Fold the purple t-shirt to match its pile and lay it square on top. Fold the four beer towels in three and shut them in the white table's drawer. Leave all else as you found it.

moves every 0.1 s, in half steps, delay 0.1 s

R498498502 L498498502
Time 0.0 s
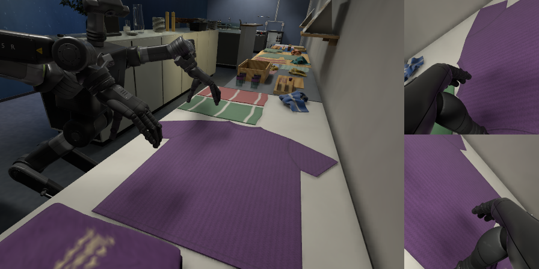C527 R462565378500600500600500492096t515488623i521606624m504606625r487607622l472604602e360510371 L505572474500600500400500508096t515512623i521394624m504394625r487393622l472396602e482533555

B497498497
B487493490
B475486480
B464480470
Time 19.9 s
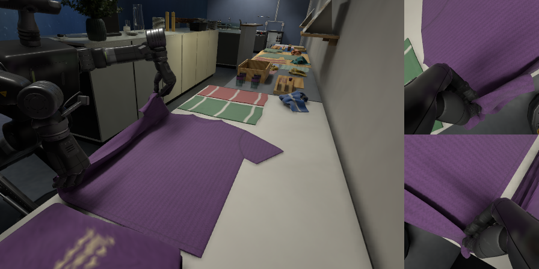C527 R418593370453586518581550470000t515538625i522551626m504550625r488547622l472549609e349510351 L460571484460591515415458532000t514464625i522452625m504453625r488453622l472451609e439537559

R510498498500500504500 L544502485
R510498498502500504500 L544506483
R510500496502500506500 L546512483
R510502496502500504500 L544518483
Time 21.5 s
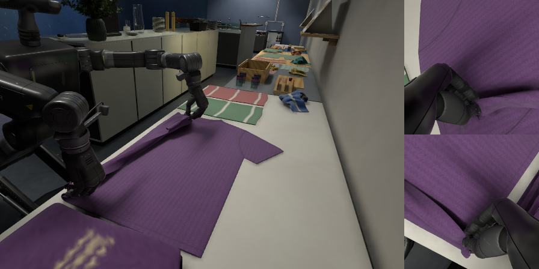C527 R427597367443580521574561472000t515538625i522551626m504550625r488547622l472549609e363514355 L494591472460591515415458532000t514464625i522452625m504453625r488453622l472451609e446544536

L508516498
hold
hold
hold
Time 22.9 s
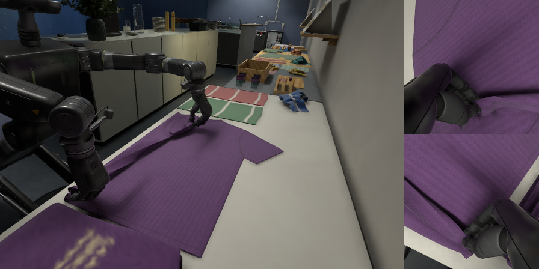C527 R430599366443579521574561472000t515538625i522551626m504550625r488547622l472549609e366516356 L498597470461591515415458532000t514464625i522452625m504453625r488453622l472451609e446547532

R504500500 L504506498
hold
hold
R498498502500500502500
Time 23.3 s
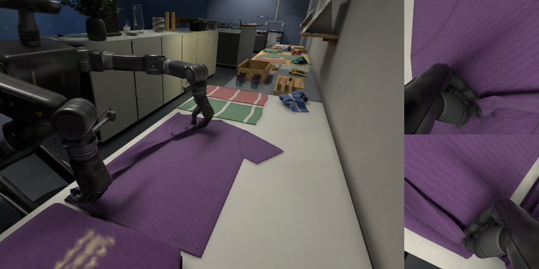C527 R431599365443579521574561472000t515538625i522551626m504550625r488547622l472549609e367517356 L499599469461591515415458532000t514464625i522452625m504453625r488453622l472451609e446548530

hold
R498498500500500500500 L498498502
hold
hold
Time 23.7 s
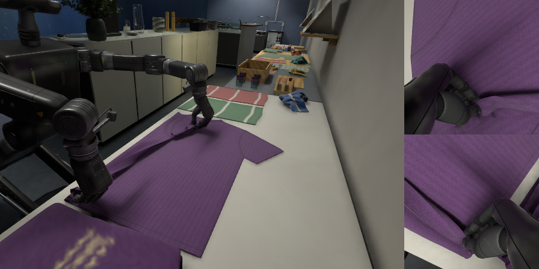C527 R431599365442579522573562472000t515538625i522551626m504550625r488547622l472549609e367517356 L499599469461591515415458532000t514464625i522452625m504453625r488453622l472451609e446548530

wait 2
R500496502500500498500t504532484i497482492m500493496r500503500l500503501 Lt504468485i497516492m501507496r499498500l499497501
R500496502498500494500t501511494i499499498m500507499r499514502l498513502 L498496502498500498500t502488495i499496501m500492500r499489501l497489502
R502494500496500492500t499486500i500520501m500520501r499522501l499525501 L500496502496500494500t501513500i500478501m500478501r499477502l498477501
R502494500496500490500t499476501i500523500m501525501r500523500l501526500 L502496500496500492500t500523501i500474501m500476501r500477500l500477500
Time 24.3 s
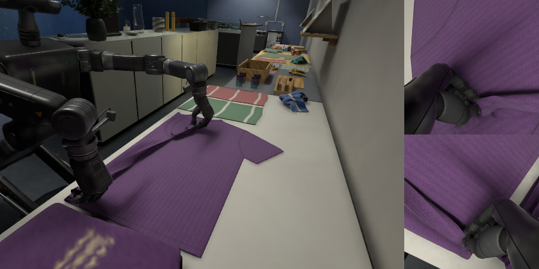C527 R431599365444580521575560472000t516539624i522552626m503551625r487551622l471553610e367517356 L499599469461591515415458532000t514463624i522450625m503451625r487450622l471447610e446548531

R502494500494500486500t500473501i498522499m500519500r501515499 L502494500496500492500t500526501i499477499m501482500r501485499l502484499
R502494500494500484500t500486500i499513499m500511500r501509499l502509499 L504494500496500490500t500513500i499487499m501487499r501492498l501492499
R502492498492500482500t500496499i499505499r500506499 L504494500496500488500m501493499r501493499l502494499
R504492498492502482500t500501500m500502500 L502494498496500490500i500499500
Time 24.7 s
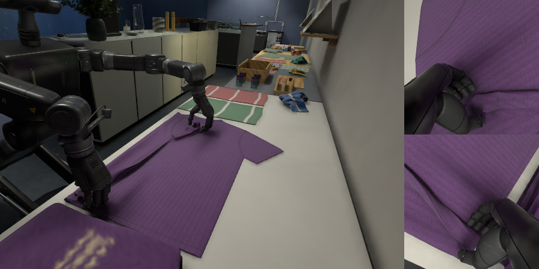C527 R432599365451585518580552470046t515515625i521576625m504576625r488574622l472579610e363515355 L501599469467594512412465533045t515485625i521423626m504426626r487427622l471424610e446548533

R504492500494502482500 L504494498496500490500r500497500
R504494500494500484500 L504494500494500488500
R502494500492500484500 L504496500494500488500
R502492500494500482500 L502494500496500490500
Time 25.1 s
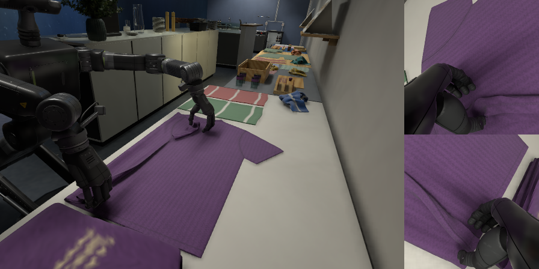C527 R434598364462592514585540467047t515516624i521578625m504578625r487578622l473580609e359512354 L502598468475596510410473534048t515485624i521422626m504422625r488422621l473420609e446549536

R502492500494500484500 L504494500496500490500
R502494500494500488500 L502496500496500492500
R502496502496500490500 L502498500498500494500
L502498500498500496500
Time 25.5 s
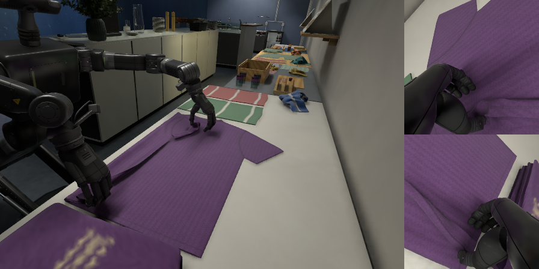C527 R435597364473596510589529466047t515516625i521578625m504578625r487578622l473580609e355511353 L503597468481598507408480535048t515485624i521422626m504422625r488422622l473420609e445549539

R498498500500500496500
hold
hold
hold
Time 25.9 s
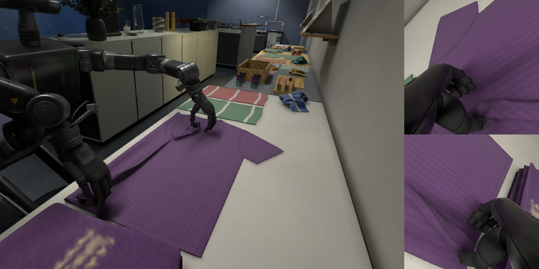C527 R435597363476597510590526466047t515516625i521578625m504578625r487578622l473580609e354511352 L504598468483598506408482535048t515485624i521422626m504422625r488422622l473420609e445549539

R498498502498500500500 L498498502500500498500
R498498502498500498500
R498498504498500494500 L496498502498500496500
R496498504498500492500 L496498502496500494500
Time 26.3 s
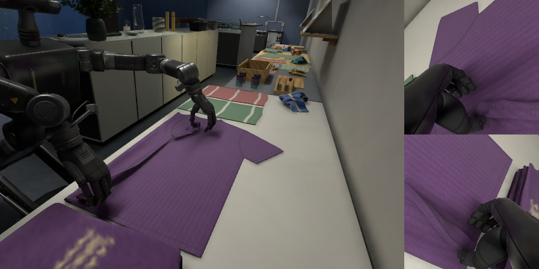C527 R435597364477597509591525465047t515516625i521578625m504578625r487578622l473580609e354510353 L504598468484599506408483535048t515485624i521422626m504422625r488422622l473420609e445549540

R496498502496498490500 L496498502496498492500
R496498502494500490500 L498498500496500492500
R496500502494500490500 L498500502498500492500e498496510
R496500502496500490500 L498498502498500492500
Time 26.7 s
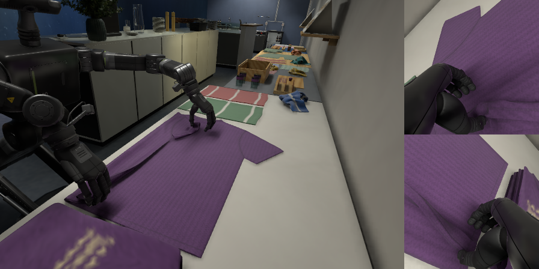C527 R435597364484598506592517465047t515516625i521578625m504578625r487578622l473580609e352509352 L503598467490599504407489535048t515485624i521422626m504422625r488422622l473420609e445550542

R496498502496500490500 L498498502496500492500
R496498502496500490500 L496498500496500492500
R496500502496500490500 L496500502496500492500
R496500502496500490500 L498500502496500492500
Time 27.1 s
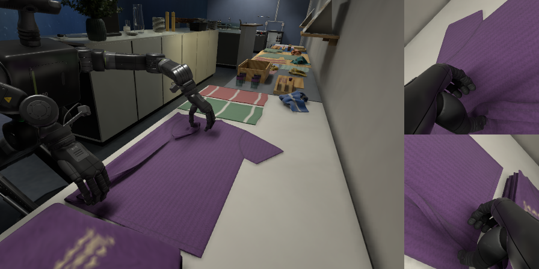C527 R435598364491600503593510465047t515516625i521578625m504578625r487578622l473580609e349509352 L503598467496600502406495535048t515485624i521422626m504422625r488422622l473420609e444550545

R496500502496500490500 L498500502498500492500
R496498502496500490500 L496498500498500494500
R496500502496500492500 L496498502498500494500
R498500504496500492500 L498498502496500494500
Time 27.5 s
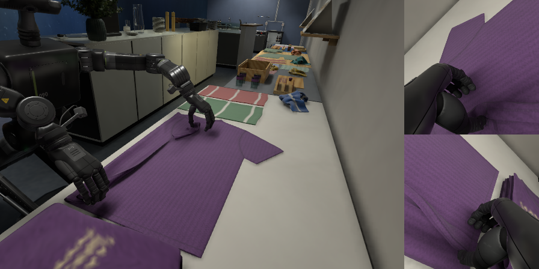C527 R435598364498600501594502465047t515516625i521578625m504578625r487578622l473580609e347510350 L503598467501600500406501535048t515485624i521422626m504422625r488422622l473420609e443551547

R498500504496500492500 L498498502496500494500
R498498502498498492500 L498498500498500494500
R496498500498498494500 L498500500498500494500
R496498502498500494500 L496500500498500494500
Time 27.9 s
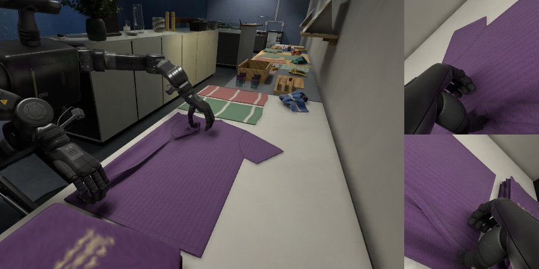C527 R435598364504600499594496465047t515516625i521578625m504578625r487578622l473580609e345512349 L504598467505600498406505535048t515485624i521422626m504422625r488422622l473420609e443551549

R496500502498500494500
R498500502498500494500 L498498502498500496500
R498500502498500494500 L498500502498500496500
R498498502498500496500 L498500502498500496500
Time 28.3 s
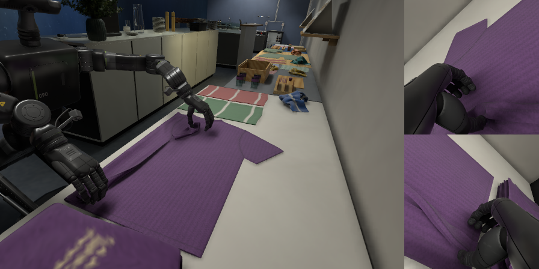C527 R434599364508600497593492465047t515516625i521578625m504578625r487578622l473580609e343514347 L503598467508600497407509535048t515485624i521422626m504422625r488422622l473420609e443552550

R498498502498500496500
R498498502498500496500 L500498502498500496500
hold
R498498500498500498500 L498498500
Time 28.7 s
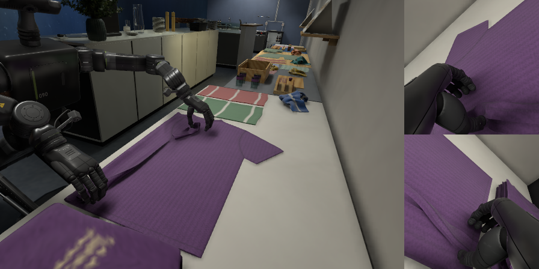C527 R434599364510599496593489465047t515516625i521578625m504578625r487578622l473580609e342516347 L503599467511599496407512535048t515485624i521422626m504422625r488422622l473420609e442553551

hold
R500498502 L500498500500500498500
R502498500500500498500 L502498500
R504498500 L504498498
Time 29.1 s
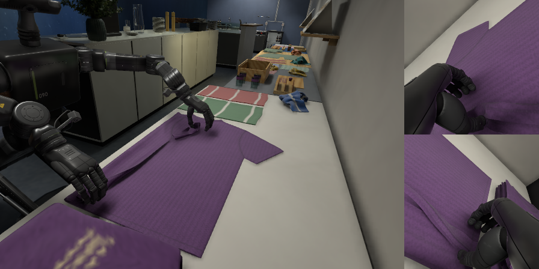C527 R435599364511599495593488465047t515516625i521578625m504578625r487578622l473580609e342516346 L504599467512599496407513535048t515485624i521422626m504422625r488422622l473420609e442553551

R506498498 L508498496
R510498498 L512498494
R512498496 L514498494498500498500
R514498496498500498500 L516498494
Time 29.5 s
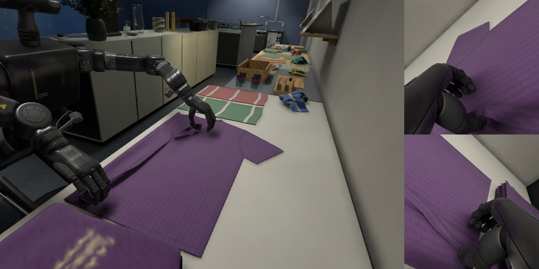C527 R436599363512599496593487465047t515516625i521578625m504578625r487578622l473580609e343516346 L506599466512599496407513535048t515485624i521422626m504422625r488422622l473420609e443553549

R514498494 L518498492
R516498494 L520498492
R518498494 L520498492
R518496494 L522498490
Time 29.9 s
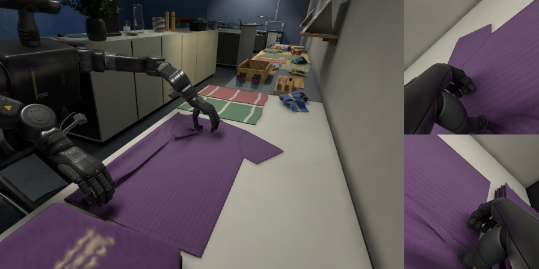C527 R440599362512599495593487465047t515516625i521578625m504578625r487578622l473580609e346516347 L510599464513599495407513535048t515485624i521422626m504422625r488422622l473420609e444553546

R518496494 L522498490
R518498494 L522496490500500498500
R516498494 L520496492e504494478
R514498494 L518498494
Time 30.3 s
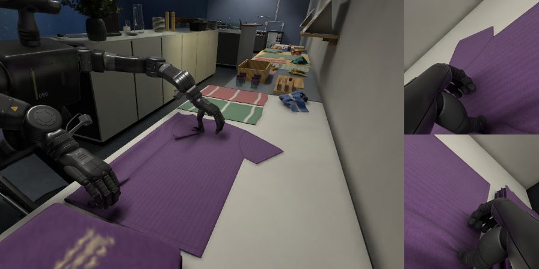C527 R444599360512599495593487466047t515516624i521578625m504578625r487578622l473580609e350515348 L515599462513599495407514535048t515485624i521422626m504422625r488422622l473420609e445554542

R508498496 L512498496
R506498498 L506498498
hold
R500496502 L500496500
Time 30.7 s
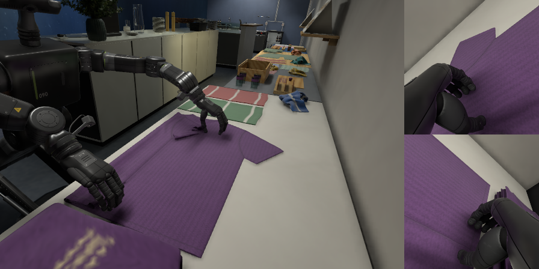C527 R446599359512599495593487465047t515516625i521578625m504578625r487578622l473580609e352515349 L518599461513599495407514535048t515485624i521422626m504422625r488422622l473420609e445553539

hold
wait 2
R502498500 L496494502
R504498500 L492490502500500502500
R506496498 L488484504
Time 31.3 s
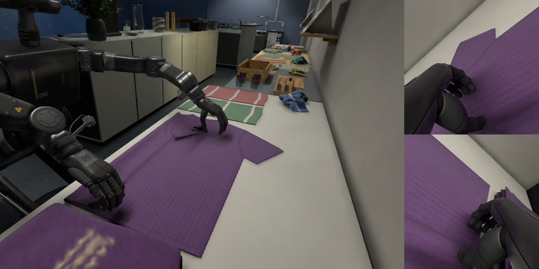C527 R447599359513599495593486465047t515516625i521578625m504578625r487578622l473580609e352515349 L517599461513599495407514535048t515485624i521422626m504422625r488422622l473420609e445553539

R508496496 L486480504502500502500
R512498496 L482476504502500504500
R512498496500500498500 L478472504502500504500
R514498496 L476472506502500504500
